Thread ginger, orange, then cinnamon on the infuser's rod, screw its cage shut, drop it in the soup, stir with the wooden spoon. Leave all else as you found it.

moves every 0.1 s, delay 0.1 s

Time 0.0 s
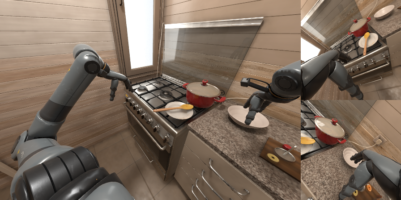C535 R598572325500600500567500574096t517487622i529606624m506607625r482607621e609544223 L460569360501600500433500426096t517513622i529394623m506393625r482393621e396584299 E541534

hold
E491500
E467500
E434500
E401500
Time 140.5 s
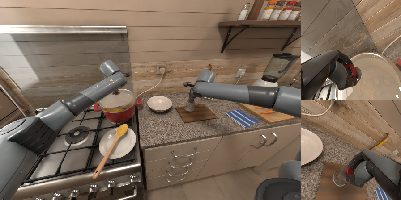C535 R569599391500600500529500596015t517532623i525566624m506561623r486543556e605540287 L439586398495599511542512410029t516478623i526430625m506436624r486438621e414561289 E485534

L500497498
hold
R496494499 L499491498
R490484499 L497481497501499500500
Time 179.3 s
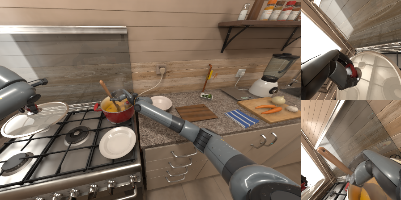C535 R435589381403517481477475594015t517530623i525562624m506561624r486561620e555597309 L355579343490599506584512448028t517478623i526431624m506437623r486438621e369560239 E485534

R477499494
R478499502
R479499508
R481499512e486472517
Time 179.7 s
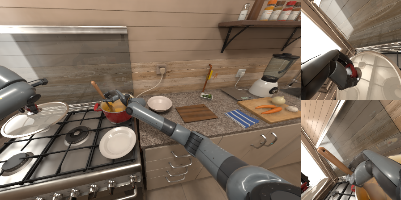C535 R425588380403517481477475594015t517530623i525562624m506561624r486561620e546600308 L355579343490599506584512448028t517478623i526431624m506437623r486438621e370560239 E485534

R487500518e489467518
R494498524e481479509
R496497524e473493499
R499498524
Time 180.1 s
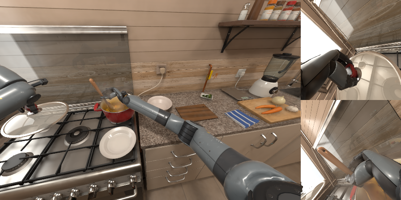C535 R420588389403516481478475594015t517530623i525562624m506561624r486561620e539590313 L355579343490599506584512448028t517478623i526431624m506437623r486438621e370560239 E485534

R506500524
R512499522
R517499518
R521496512
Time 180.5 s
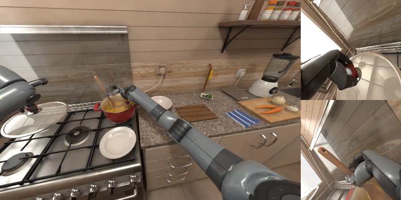C535 R423588399403517481477475594015t517530623i525562624m506561624r486561620e528587313 L355579343490599506584512448028t517478623i526431624m506437623r486438621e370560239 E485534

R523492503
R521488493
R515485487
R508483485
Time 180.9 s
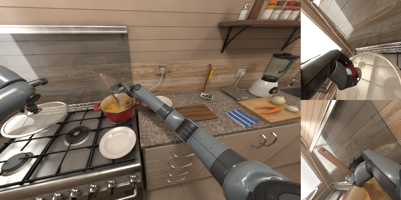C535 R432584399403517482478475594015t517530623i525562624m506561624r486561620e536588314 L355579343490599506584512447028t517478623i526431624m506437623r486438621e370560239 E485534

R503479484e525490506
R500474485
R497469487
R494468489
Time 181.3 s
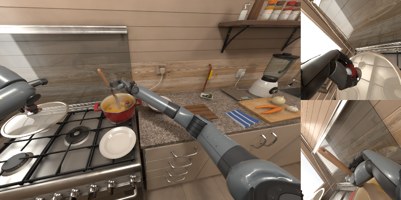C535 R432575393403517482478475594015t517530623i525562624m506561624r486561620e547584316 L355579343490599506584512447028t517478623i526431624m506437623r486438621e370560239 E485534

R493470492
R495477494
R497487496
hold
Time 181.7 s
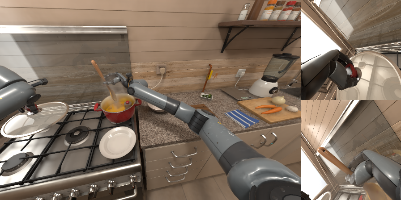C535 R430563390403517481477475594015t517530623i525562624m506561624r486561620e549578318 L355579343490599506584512448028t517478623i526431624m506437623r486438621e370560239 E485534

hold
hold
hold
R501491500502498497500e502482505
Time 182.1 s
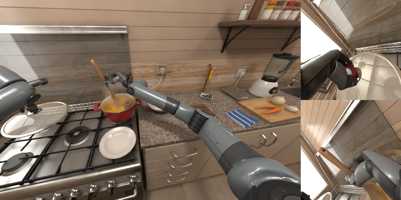C535 R429563390403517481477475594015t517530623i525562624m506561624r486561620e548578318 L355579343490599506584512448028t517478623i526431624m506437623r486438621e370560239 E485534

R501482499505496494500e502473507
R501474495507494491500e499474506
R501475489509492489500e499477504
R502485474510491488500e511483501
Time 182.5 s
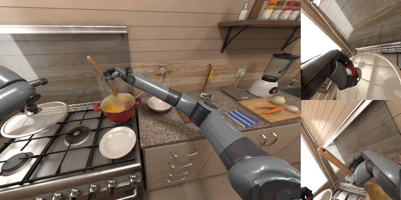C535 R429556389407528476468471590015t517530623i525562624m506561624r486561620e549570320 L355579343490599506584512448028t517478623i526431624m506437623r486438621e370560239 E485534

R503500460509492488500e520491500
R504508452509492488500e525494498
R504510450509492488500
R504513449509491488500
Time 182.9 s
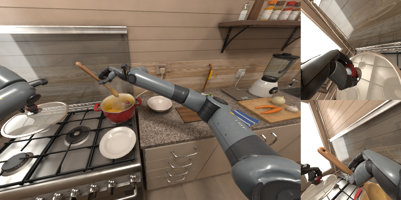C535 R430557372417548471452466581015t517530623i525562624m506561624r486561620e556565320 L355579343490599506584512448028t517478623i526431624m506437623r486438621e370560239 E485534

R504514451510491488500
R506516455510491488500
R508517459509491488500e511492498
R509519463509491487500e510490498
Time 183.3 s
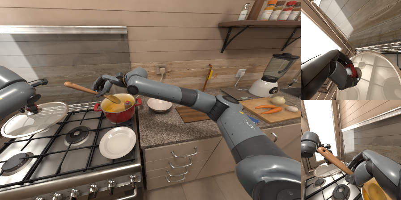C535 R433564352432567470436465569015t517530623i525562624m506561624r486561620e564562319 L355579343490599506584512448028t517478623i526431624m506437623r486438621e370560239 E485534

R510520466510491487500e509489498
R510521467510491488500
R510521468509491488500
R511522468509491487500
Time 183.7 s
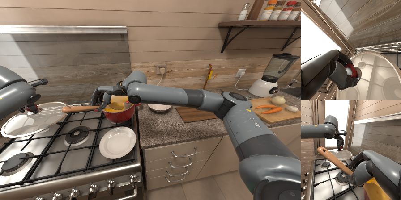C535 R437574337450582473422470555015t517530623i525562624m506561624r486561620e568559318 L355579343490599506584512448028t517478623i526431624m506437623r486438621e370560239 E485534

R511522468510491487500
R510524471510491487500
R509527475509491488500
R507532482509492488500
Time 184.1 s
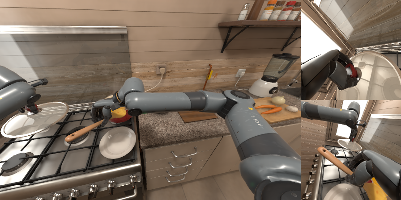C535 R442585325470593481411479540015t517530623i525562624m506561624r486561620e569556318 L355579343490599506584512448028t517478623i526431624m506437623r486438621e370560239 E485534

R506537489510492487500e491499504
R506539494510491488500e489501504
R506539495509491488500e487503504
R505533496507493490500e488505503
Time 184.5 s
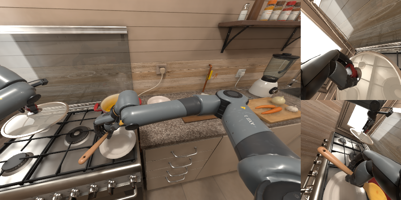C535 R445602320490599492404492526015t517530623i525562624m506561624r486561620e565557319 L355579343490599506584512448028t517478623i526431624m506437623r486438621e370560239 E485534

R503523498506496493500e491503502
R502512499503498497500
R501504499501499499500
R501500499
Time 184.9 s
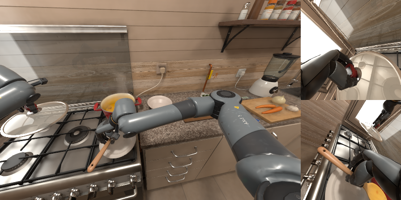C535 R446610320499600499402500520015t517530623i525562624m506561624r486561620e561557320 L355578343490599506584512448028t517478623i526431624m506437623r486438621e370559239 E485534

hold
hold
R501507499 L511498506500502500500
R501515499499500500500 L523498514500504500500
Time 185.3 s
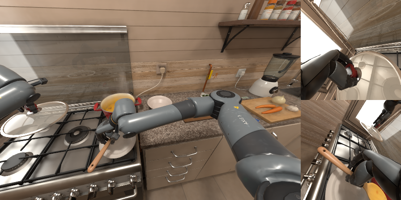C535 R446611320499600499402500520015t517530623i525562624m506561624r486561620e561557320 L356578343490599506584512447028t517478623i526431624m506437623r486438621e370559239 E485534

R501519500 L536498523500507500500
R501519501499500501500 L544498528500508501500e510502528
R502517501 L547498530499509501500
R501512499 L546497529500509500500
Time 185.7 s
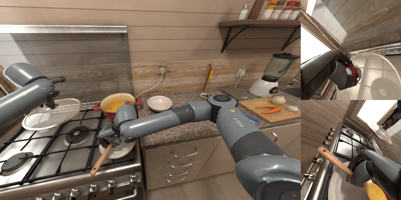C535 R446620320499600497402500520015t517530623i525562624m506561624r486561620e561562319 L372579354490599507578512439028t517478623i526431624m506437623r486438621e373562248 E485534

R500509498 L546498528500509500500
R500507499500500500500 L546498529500509500500
R501505500 L546498530500509500500
R501502500t502518494i499489496m500495498r500498500 L546497529500509500500e523497530
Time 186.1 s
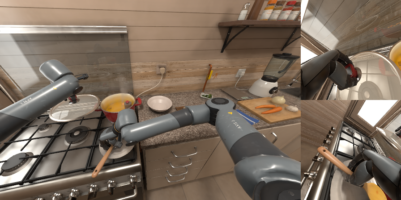C535 R446624320499600497402500520015t517530623i525562624m506561624r486561620e561565319 L392579367491599507569512428028t517478623i526431624m506437623r486438621e381563263 E485534

Rt501506499i500496499m500498500r500499500 L547498529500509500500e524495527
Rt500499500i500501500m500501500r500501500 L547498529500509500500e527495527
Rt500499500i500501500 L546498529500509500500e530496527
Rt500499500i500502500m500502500r500502500 L546497529500509500500e532494525
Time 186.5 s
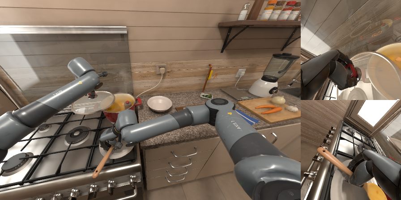C535 R446624320499600497402500520018t517528624i525563625m506562625r486561620e561566319 L412580380492599507558511420028t517478623i526431624m506437623r486438621e392562275 E485534

Rt500498500i500502500m500503500r500503500 L546498529500509500500e534492523
R501498499t500495500i501506500m500506500r499506500 L546498529500509500500
R501491499t500494500i501506500m500507500r499507500 L541502526500508500500
R501482499t500496500r499506500 L535506522501507500500
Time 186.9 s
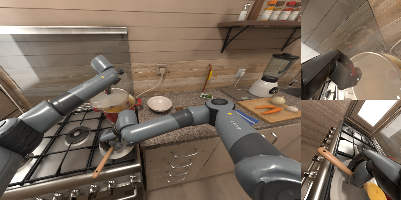C535 R447624320499600497402500520026t517525624i525568625m506567624r486566620e561566319 L432580393492599507547510412028t517478623i526431624m506437623r486438621e408560286 E485534

R506472499 L520513512501504500500
R512465499 L506516503
R514466500 L498511498
R512472500 L499503498
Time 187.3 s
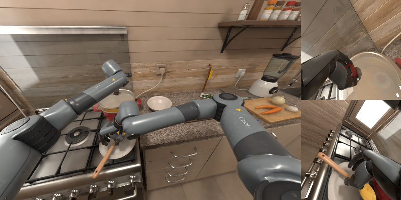C535 R450612320499600497402499520032t517522624i526571625m506571625r485571620e564560319 L439587398493599508543510410028t517478623i526431624m506437623r486438621e417561290 E485534

R508484499
hold
hold
hold
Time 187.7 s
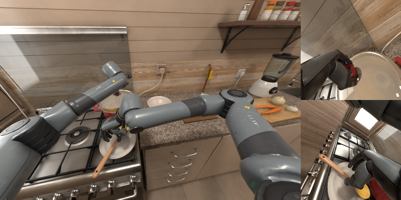C535 R453606320499600497402499520032t517522624i526571625m506571625r485571620e568556318 L439587398493599508543510410028t517478623i526431624m506437623r486438621e416562290 E485534

hold
hold
L500503499499500501500
L500509500498500501500
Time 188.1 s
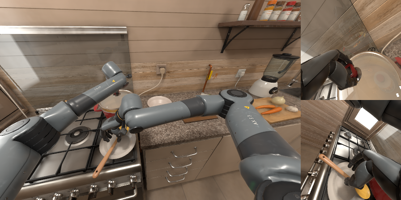C535 R453606320499600497402500520032t517522624i526571625m506571625r485571620e568556318 L439588398493599508543510410028t517478623i526431624m506437623r486438621e416562290 E485534

L500510500
L500508499
L499507498500500501500
L500505499
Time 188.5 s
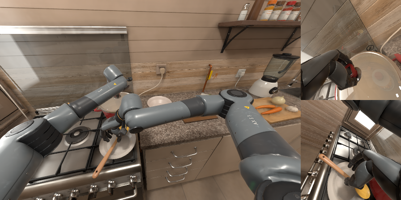C535 R453606320499600497402500520032t517522624i526571625m506571625r485571620e568556318 L439593398492599506542509410028t517478623i526431624m506437623r486438621e417563290 E485534

L501502499
hold
hold
L500500499t503482496i500512497m500509496
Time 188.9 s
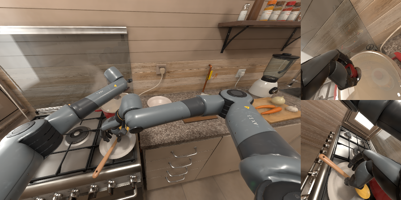C535 R453606320499600497402500520032t517522624i526571625m506571625r485571620e568556318 L439594398491599506542509410028t517478623i526431624m506437623r486438621e417564290 E485534

Lt501494499i500504499m500503499
Lt500501500i500499500m500499500r500499500
Lt500501500i500499500r500498500
Lt500502500i500499500m500498500r500497500
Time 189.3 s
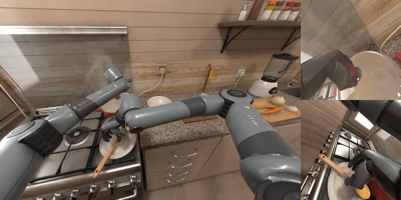C535 R453606320499600497402500520032t517522624i526571625m506571625r485571620e568556318 L439594398491599506542509410031t517480623i526429624m506436624r486438621e417565290 E485534

Lt500502500i500499500m500498500r500497500
Lt500505500i500495500m500492500r499493500
L500500500t500512500i501488500m500482500r498483500
Lt500513500i501485500m500482501r499484500
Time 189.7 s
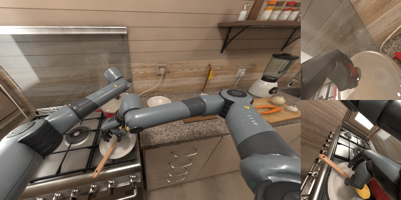C535 R453606320499600497402500520032t517522624i526571625m506571625r485571620e567556318 L439594398491599506542509410040t517484623i526425624m506430624r486432621e417565290 E485534

Lt500507500i501491500r499487500
Lr499493500
hold
L500498499r500498500
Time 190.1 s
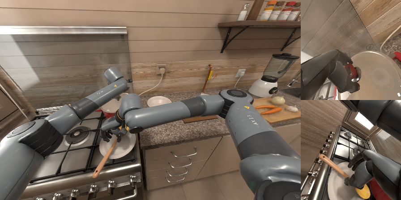C535 R453606320499600497402500520032t517522624i526571625m506571625r485571620e567556318 L439594398491599506542509410063t517493623i527414625m506414625r484415621e417565290 E485534

L500489499
L500478499
L500469496e498484501
L500466490e492483499
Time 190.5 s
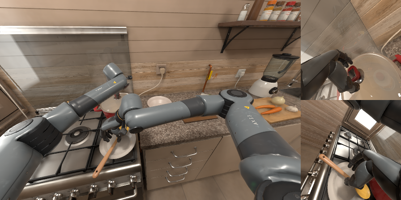C535 R453606320499600497402500520032t517522624i526571625m506571625r485571620e568556318 L439588397491599506542509410063t517493623i527414625m506414625r484414621e417562290 E485534

Re500496500 L501468476
L500474462
L499479455
L500482455
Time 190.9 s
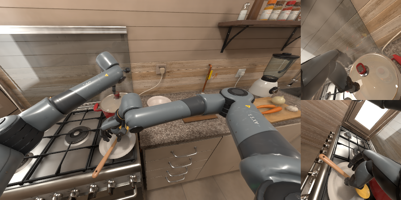C535 R453606320499600497402500520032t517522624i526571625m506571625r485571620e567554318 L439575385491599507542510410063t517493623i527414625m506414625r484414621e408558287 E485534

L501485463
L501490474
L501495486
L501498495
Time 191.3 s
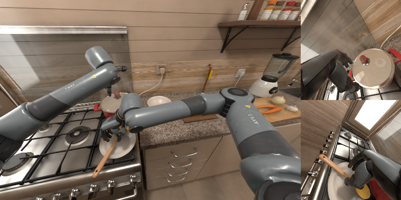C535 R453606320499600497402500520032t517522624i526571625m506571625r485571620e567554318 L439569371491599507542510410063t517493623i527414625m506414625r484414621e399559281 E485534

hold
hold
hold
hold
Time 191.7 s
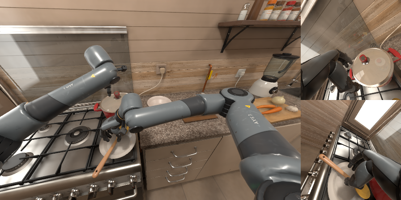C535 R453606320499600497402500520032t517522624i526571625m506571625r485571620e568554318 L439569370491599506542509410063t517493623i527414625m506414625r484414621e398559281 E485534

hold
L500501501
hold
hold
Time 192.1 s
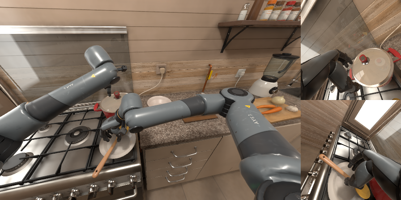C535 R453606320499600497402500520032t517522624i526571625m506571625r485571620e567554318 L439569371491599506542509410063t517493623i527414625m506414625r484414621e399559281 E485534

hold
R503491502t500495500i501505500m500505500r500505501
R509482504t500498500i500503500m500502500r500503501
R519476507500503500500t500494500i501507500m500507500r499507500
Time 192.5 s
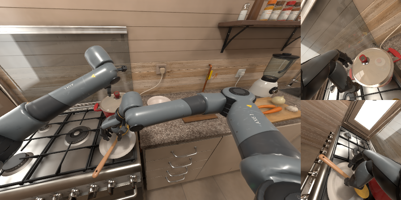C535 R454603321499600497402499520037t517520624i526573625m506573625r485573621e568554318 L439569371491599506542509410063t517493623i527414625m506414625r484414621e399559281 E485534

R528474509499507500500t500490500i501510500m500511500r499510500
R535478510499510500500t500489500i501511500m500511500r499511500
R540482512500512500500t500492500m500507500
R541485513500513499500
